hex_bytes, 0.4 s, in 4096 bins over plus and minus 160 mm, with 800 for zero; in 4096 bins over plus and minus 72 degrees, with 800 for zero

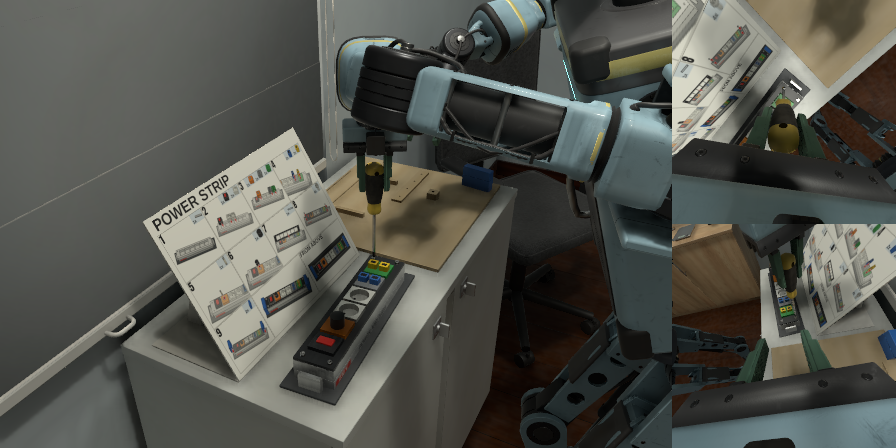R 161 503 1186, -37 62 -70, -89 0 46, 46. L 57 538 1051, 0 100 0, 100 0 0, 33. Base. Camera 753, -1 51 86, 100 2 0

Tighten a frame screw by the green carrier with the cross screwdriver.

8008008008008008009527FB80F8017F67FBD1CFFF800800800
